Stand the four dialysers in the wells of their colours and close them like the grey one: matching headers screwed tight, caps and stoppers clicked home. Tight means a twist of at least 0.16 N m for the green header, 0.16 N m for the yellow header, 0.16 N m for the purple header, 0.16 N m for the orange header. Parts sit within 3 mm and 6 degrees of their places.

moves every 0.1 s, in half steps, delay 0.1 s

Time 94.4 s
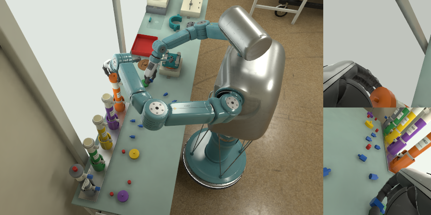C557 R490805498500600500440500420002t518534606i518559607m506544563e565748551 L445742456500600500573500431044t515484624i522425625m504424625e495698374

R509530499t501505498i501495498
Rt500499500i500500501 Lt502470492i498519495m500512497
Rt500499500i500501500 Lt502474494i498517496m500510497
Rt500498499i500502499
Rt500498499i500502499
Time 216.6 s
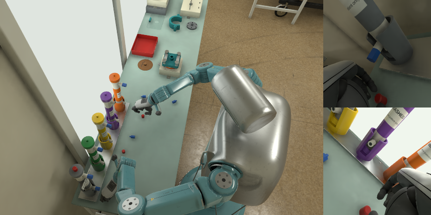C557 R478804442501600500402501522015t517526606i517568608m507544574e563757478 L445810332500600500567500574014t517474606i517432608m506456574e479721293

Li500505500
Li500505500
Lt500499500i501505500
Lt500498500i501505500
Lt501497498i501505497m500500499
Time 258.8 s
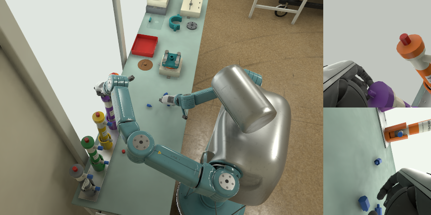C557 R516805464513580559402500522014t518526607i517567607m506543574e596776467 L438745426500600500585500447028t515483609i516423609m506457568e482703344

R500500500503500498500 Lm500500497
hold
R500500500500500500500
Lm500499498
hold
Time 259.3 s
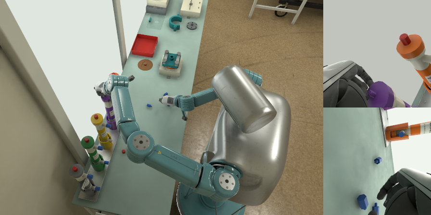C557 R516804464513579560402500522014t518526607i517567607m506543574e596777467 L438745426500600500585500447028t515483609i516423609m506456565e482703344

hold
R498516501500504500500
R497530502500508500500
R497534499500508500500
R500530500t500503499i500498500
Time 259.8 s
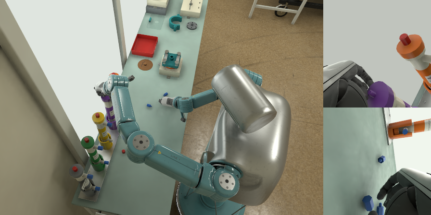C557 R516809464516579560403500526014t518526607i517567607m506543574e595778464 L438745426500600500585500447029t515483609i516423609m506456563e482703344

R500518500t500505499i500495500
R500508500
Rt500503500i501495500
Ri501495500
Rt500502500
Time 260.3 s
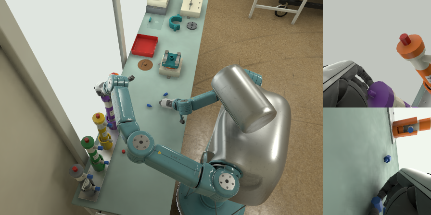C557 R516812464516579560403500526007t518531606i518563608m506543574e596778464 L438745426500600500585500447029t515483609i516423609m506456563e482703344

Rt500500499i500498499
Rt501508496i501492495m500501498
Rt502515492i503485491m501500497
Rt501512494i502488494m501500497
R494482494500498500500t501509497i502491497m500500497e490496507
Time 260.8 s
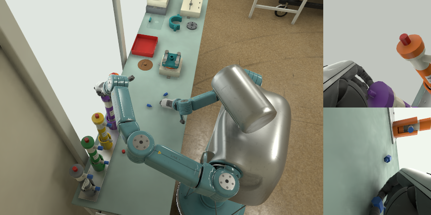C557 R516812464516579560403500526003t518533605i518559606m506543571e596778464 L438745426500600500585500447029t515483609i516423609m506456563e482703344

R485460488500496500500t500506498i501493498m500500497e476496507
R465438473498480501500m500500497
R446422454497462502500i501493496m500500497
R434414443496442501500
R428416438497428499500t501507497i502492496m500500497
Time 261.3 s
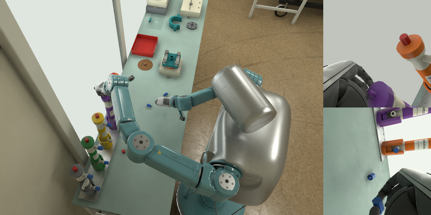C557 R507797457503580560400500506003t518534606i518559607m506543567e589777466 L438745426500600500585500447029t515483609i516423609m506456563e482703344

R426420439494420499500t501509496i502490495m500500497
R424424440494416499500t501511494i502489493
R423426441494414499500t501513493i502487492m500501498
R421430442495412496500t501515492i503485491
R418428444495414496500t501516491i503484490m500502499
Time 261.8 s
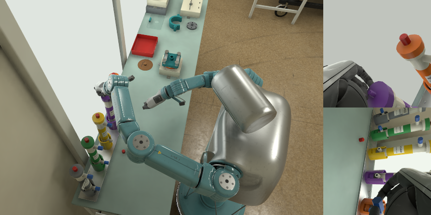C557 R483775438460582541430501429002t518534605i519559607m506544563e569763476 L438745426499600500585500447029t515483609i516423609m506456563e482703344

R411426446493418497500i503483490
R405428448495426496500t502518490i503482489
R403434451495436496500
R415450465496456498500
R431470483498478501500
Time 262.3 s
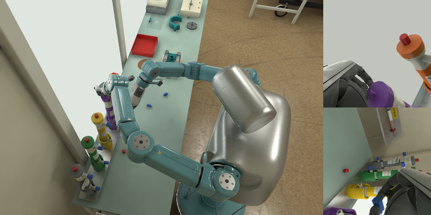C557 R458757424448585508484499401003t518534605i519559608m506546563e543744470 L438745426500600500585500447029t515483609i516423609m506456563e482703344

R458486494501492502500
hold
R498500501500500500500
R500500500t501514494i503485492
Rt501509496i502489494m500500499
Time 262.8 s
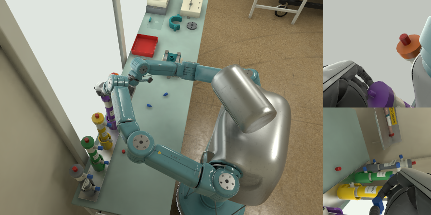C557 R452755423447585506488500401003t518534605i519559608m506546563e539741466 L438745426500600500585500447029t515483609i516423609m506456563e482703344

Rt500507497i502491495
hold
Lt504480495i503519494m500499499
hold
R499500503
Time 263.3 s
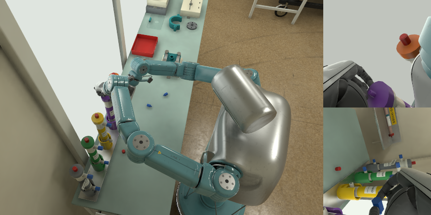C557 R452755423447585506488500401004t518534606i519559608m506545562e539741466 L438745426500600500585500447029t516483609i516423609m506455563e482703344

R498500504
R493500504499498503500
R493498504
R491500504
R484500506
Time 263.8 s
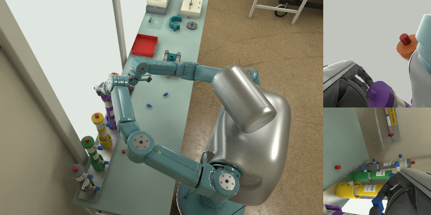C557 R451755424446584505489499401004t518534606i519559608m506545562e538741466 L438745426500600500585500447029t517483609i516423609m506455563e482703344

R483500504
hold
hold
hold
hold
Lt501479494
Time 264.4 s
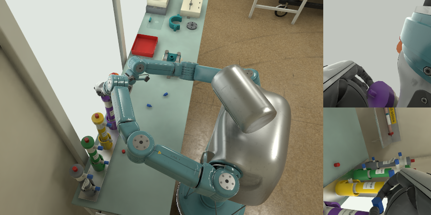C557 R449755424446584505489499401004t518533606i519559608m506545562e537740465 L438745426500600500584500447029t517483609i516423609m506455563e482703343

hold
Rt501511495i502489494m500500501
R498500501t501512494i502488493
R496500501t501507497i501493496
R496500501t500501500i500499500m500500499
